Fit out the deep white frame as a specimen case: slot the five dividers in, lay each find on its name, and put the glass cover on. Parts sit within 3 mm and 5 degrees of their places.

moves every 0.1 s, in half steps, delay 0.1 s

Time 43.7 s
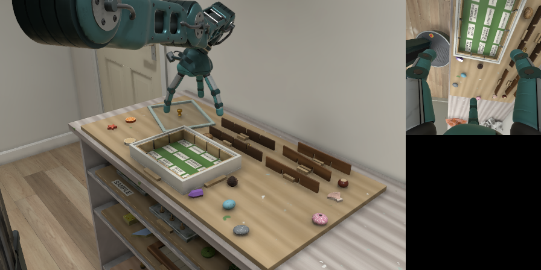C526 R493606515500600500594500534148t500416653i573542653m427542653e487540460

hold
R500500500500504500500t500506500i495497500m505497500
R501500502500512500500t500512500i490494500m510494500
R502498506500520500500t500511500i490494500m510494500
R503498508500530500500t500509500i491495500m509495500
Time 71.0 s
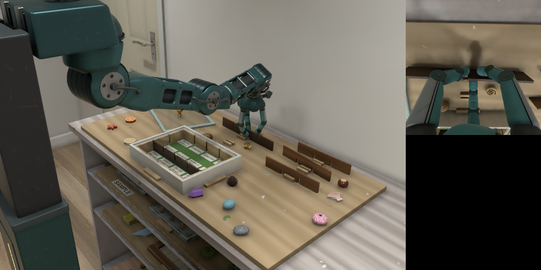C526 R541661582500600500517500401019t500482652i515509652m484509653e498602518

Rt500505500i496498500m504497500
Rt500505500
Rt500505500i496498500m505497500
Rt500505500i496498500m505497500
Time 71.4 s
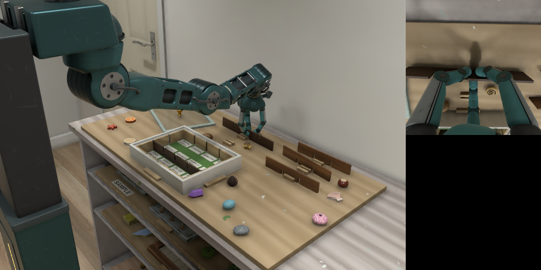C526 R541661582500600500517500401011t500487653i512507652m488507653e498602518

Rt500500499i496498500m501500500
Rt500499500i496497500m500500499
Rt500502499i499499499m504498498
Rt500509497i492495495m512493494
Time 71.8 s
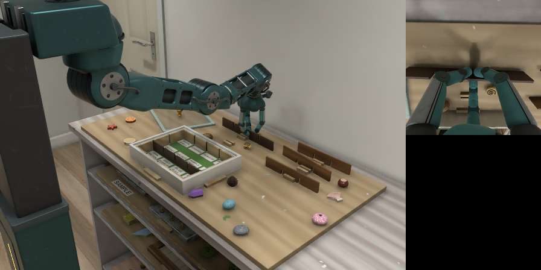C526 R542661582500600500517500401008t500487653i508505653m488507653e498602518

Rt500515493i485491490m520489489
Rt500516491i481489486m523487485
R500492500
R500486500
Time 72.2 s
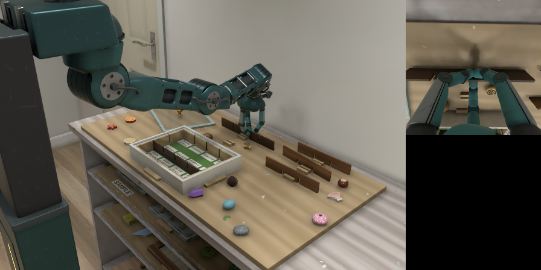C526 R541660582500600500517500401001t500493651i506503651m489506653e498602518

R500486500i483490488
R499490498
R500492500
hold
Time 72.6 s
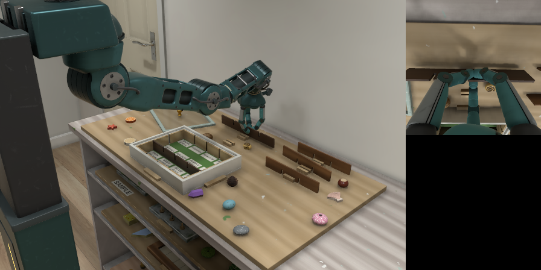C526 R541658582500600500517500401001t500493651i506503651m489506653e498602518

R500500500
hold
R500498500
R500490500e502490499
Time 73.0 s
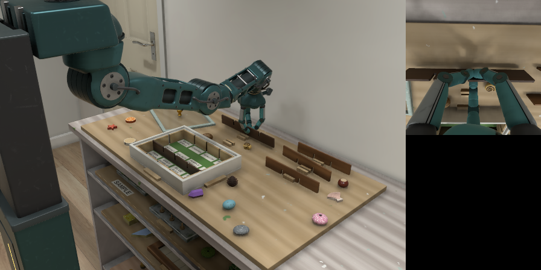C526 R542658582500600500517500401001t500493651i506503651m489506653e498602518

R500474500e501476497
R500460500e501466497
R499452498e502462499
R499454498e502462499
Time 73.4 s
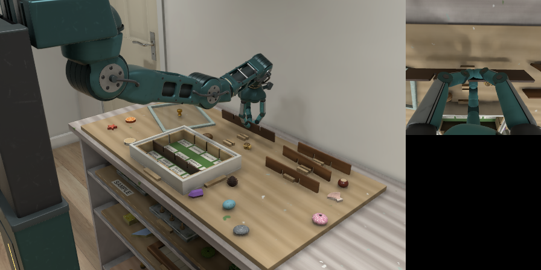C526 R542651582500600500517500401001t500493651i506503651m489506653e498597518

R500460500e502462499
R500464500e502464499
R500464500e502464499
R500464500e502462499
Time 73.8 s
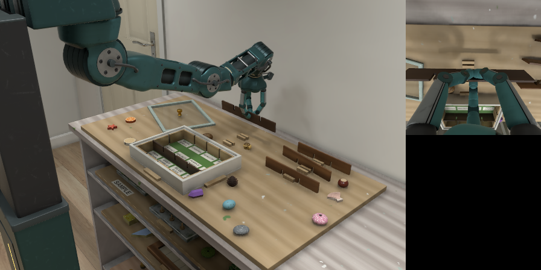C526 R542642582500600500517500401001t500493651i506503651m489506653e498589518

R500464500e502462499
R500466500e500464500
R500474500e499466498
R500488500e499476498
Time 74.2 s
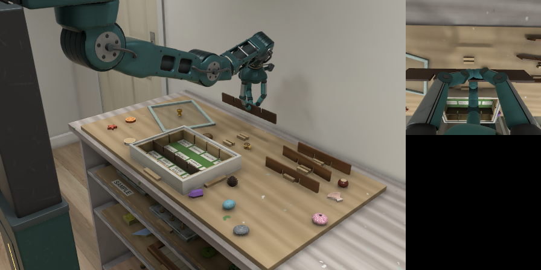C526 R542634582500600500517500401001t500493651i506503651m489506653e498581518

hold
hold
hold
hold
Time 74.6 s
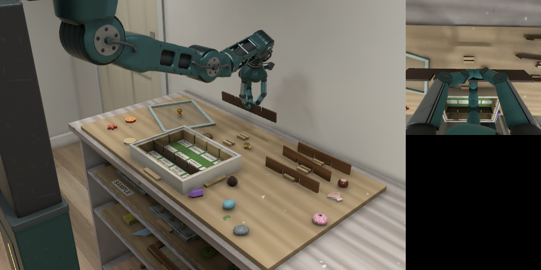C526 R542634582500600500517500401001t500493651i506503651m489506653e498578518

R485500488502500499500
R469504475505500497500
R454510464504500495500
R444510456506500494500
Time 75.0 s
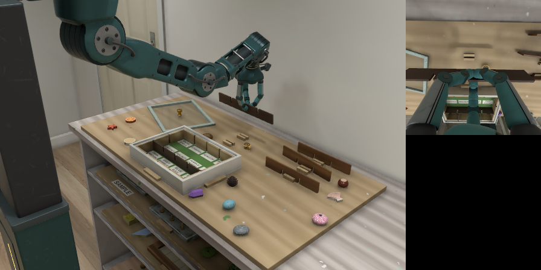C526 R537634579502600502517502401001t500493651i506503651m489506653e495587515

R435510447506502494500
R428512440506502491500
R422514439506500491500
R420514438507500493500
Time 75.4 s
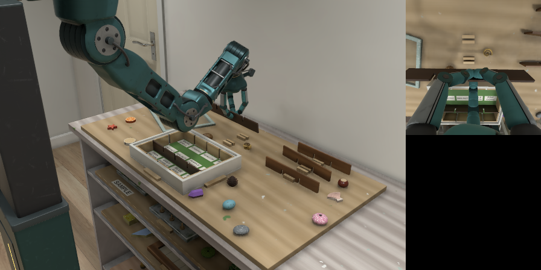C526 R523637567508599507516506401001t500493651i506503651m489506653e482608505

R421512437509502492500
R421514437506502491500
R421514437506500491500
R422514439506500491500
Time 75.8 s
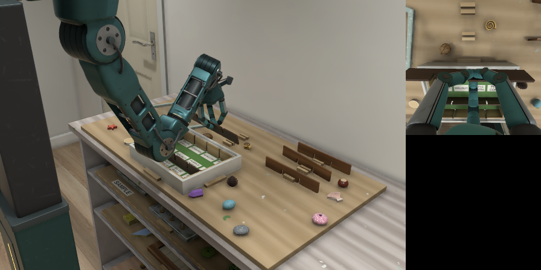C526 R505640553515598513516510402001t500493651i506503651m489506653e466623490

R431518445506500491500
R445524458506500494500
R465528473
R485528488502500499500
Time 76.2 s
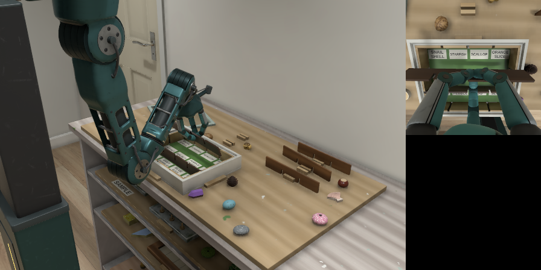C526 R491644543521596517517514402001t500493651i506503651m489506653e451630475

R498522497500500500500
hold
hold
hold
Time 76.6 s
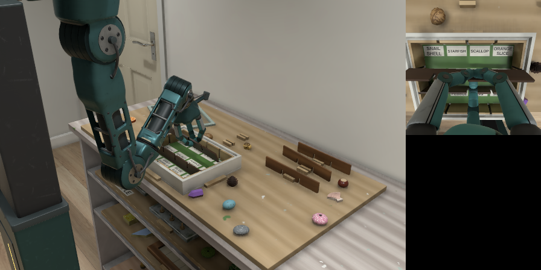C526 R491648542521596518517514402001t500493651i506503651m489506653e448631470

hold
R500500500
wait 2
R502506503493498507500
R503510505488496511500
R502508503491498508500
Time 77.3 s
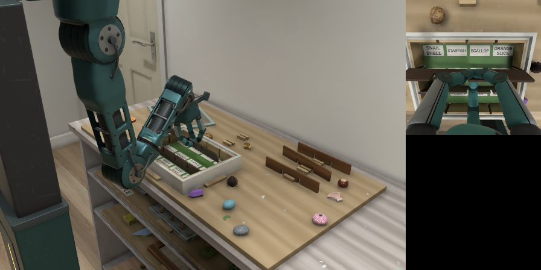C526 R491649542519597516517513402001t500493651i506503651m489506653e449631472

R501506502
R499504498498500501500
R499502498495500503500
R501504502491500511500
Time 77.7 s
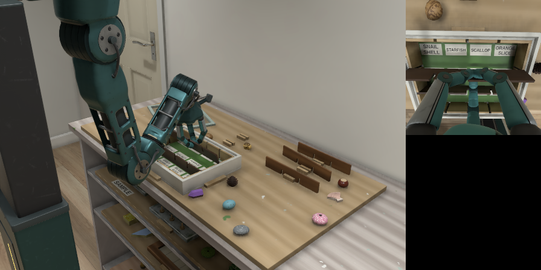C526 R491650542515598512517509402001t500493651i506503651m489506653e451630474

R506506506486500519500
R507510507483500521500
R509510506485500520500
R505504504492500513500
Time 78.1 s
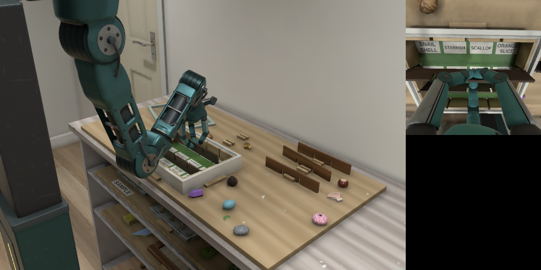C526 R491652543503600502517501401001t500493651i506503651m489506653e457628481

R500500500
R499500498500500500500
hold
hold
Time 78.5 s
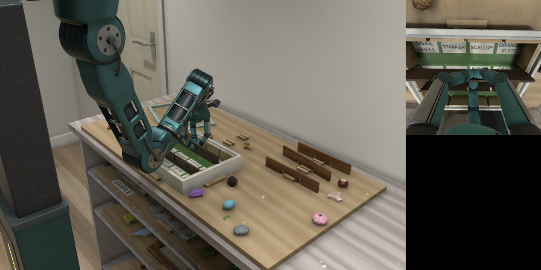C526 R492652543498600498517499401001t500493651i506503651m489506653e459627483

R503508501496500505500
R503516501493500507500
R503522501494500506500
R501524502
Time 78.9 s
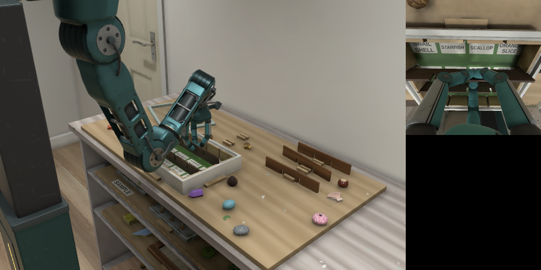C526 R492654543495600495517496402001t500493651i506503651m489506653e460627484

R500520500
R499514498
R500510500
hold
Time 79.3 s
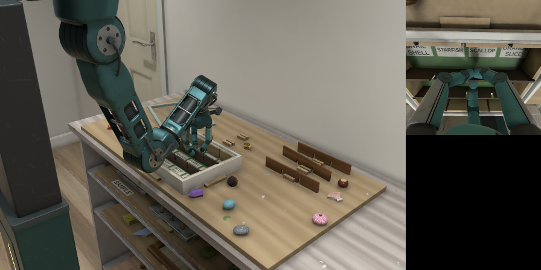C526 R492659543494600494517496402001t500493651i506503651m489506653e460627483

R500502500
hold
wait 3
Rt500510494i486492490m520488487
Rt500500498i496498496m509495493
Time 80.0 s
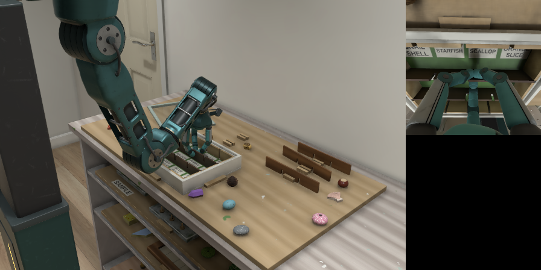C526 R492659543494600495517496402001t500493651i506503651m489506653e459627483

Rt500489501i509505500m496502498
Rt500485502i513508502m492505500
Rt500485502i514508502m491505500
Rt500493501i509505502
